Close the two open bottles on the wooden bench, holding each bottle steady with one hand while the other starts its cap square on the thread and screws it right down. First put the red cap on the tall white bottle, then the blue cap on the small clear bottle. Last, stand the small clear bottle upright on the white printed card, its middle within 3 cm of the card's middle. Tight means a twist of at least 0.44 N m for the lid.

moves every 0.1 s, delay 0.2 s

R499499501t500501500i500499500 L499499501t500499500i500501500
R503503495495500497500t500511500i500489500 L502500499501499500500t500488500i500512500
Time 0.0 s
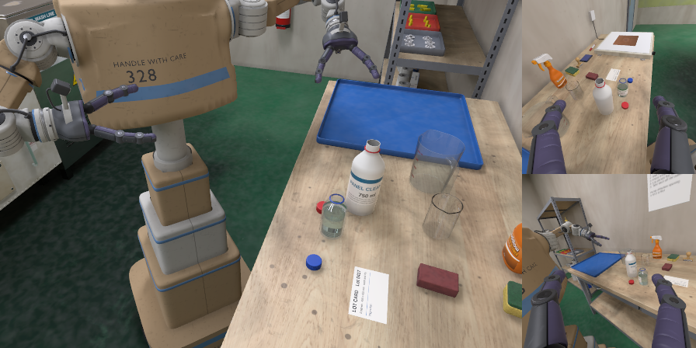C538 R440590414590507542539526412126t500426646i500574647e343617413 L556598477507550414400505495126t500575646i500426647e534569591

R509510486487500494500t500510503i500485504 L506501495503498501500i500512500
R519520484477503491500t500503500i500497500 L509502492504497502500t500489500i500511500
R530531488468507489500t500501499i500498499 L510503492504496502500t500493500i500511500
R529530496462508489500t500500498i500502498 L509505489506494502500t500494500i500511500
R522523504457507488500t500502499i500499499 L509506483508493503500t500495500i500511500
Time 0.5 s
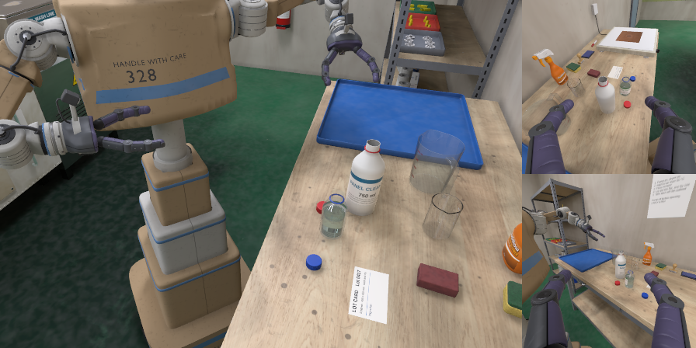C538 R447597408592508538538499408114t500434648i500564649e345617412 L559600474509554416400504492106t500562646i500439647e539568588

R515516507455504488500t500508502i500488502 L509507478509492503500t500494500i500511500
R512513508454502489500t500523502i500465501 L508508476510491503500t500493500i500511500
R511512508454501490500t500508501i500489501 L505508476510491503500t500492500i500510500
R510511509453501491500t500493498i500511498 L502508475509491504500t500492500i500504500
R509510509460501493500e500505505 L498507478508492503500t500492500i500504500e524512441
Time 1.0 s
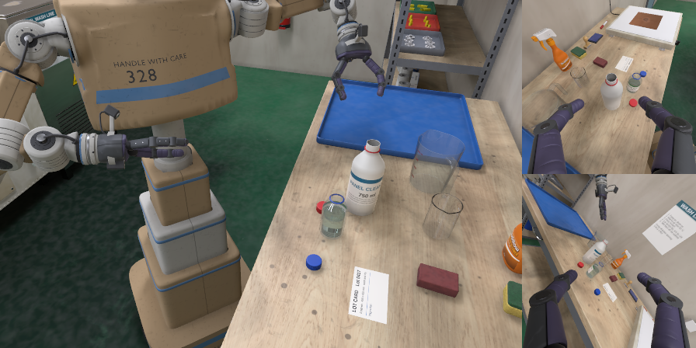C538 R458608409597514521524425438079t500449648i500544649e347623416 L564604464516567428402500479079t500551646i500456647e555568570

R507508509468501496500e504509507 L496505483507494502500t500492500e513495458
R505506508475502498500e506510508 L498502487506495501500t500500499i500508499e506484472
R505506508477502498500 L499502489505495501500t500487498i500526495e504484476
R509510510471502498500 L498502489504495501500t500494499i500508499e503487476
R514514514462503499500 L497503488504496501500t500499501i500493501e502488477
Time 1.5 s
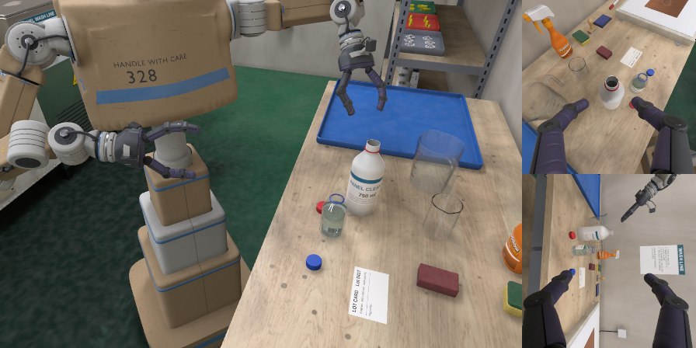C538 R463614413598516509517402495109t500437646i500562647e348628420 L564609454520577439406499467062t500542646i500464646e565570545

R517517516456504501500 L497503489504497501500t500505501e500487477
R518518517455504502500 L497502490504497501500e499486479
R518518518454503504500 L497501493503497501500
R517517517456503506500 L497499497
R516517517457504508500e519521548
